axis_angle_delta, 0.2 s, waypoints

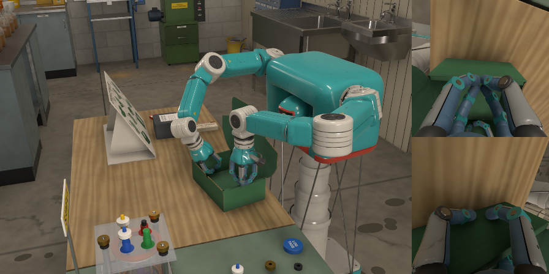R 425 -33 27, -50 -3 -87, -65 67 35, 17, tips 0 -18 118, 19 0 120, 0 13 117, -13 0 118. L 414 193 92, 1 0 -100, 58 81 1, 6, tips 0 9 123, 9 0 123, 0 -10 123, -9 0 123. Base. Camera 911 1197 777, -32 -85 -43, -93 37 -3

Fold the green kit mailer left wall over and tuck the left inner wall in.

right position: -0.2 -0.2 -0.9; rotation: 0.32 0.90 -0.29 1.3; gripper: 1.6; thumb: 0.0 0.1 0.0; index: -0.1 0.0 0.0; middle: 0.0 0.0 0.0; ring: 0.0 0.0 -0.1
left position: 0.0 0.1 -1.0; rotation: 0.42 0.90 0.14 0.3; gripper: 0.5; thumb: 0.0 0.0 0.0; index: 1.8 0.0 0.7; middle: 0.0 0.0 0.0; ring: 0.0 0.0 0.0
base: 0.0 0.0 0.0
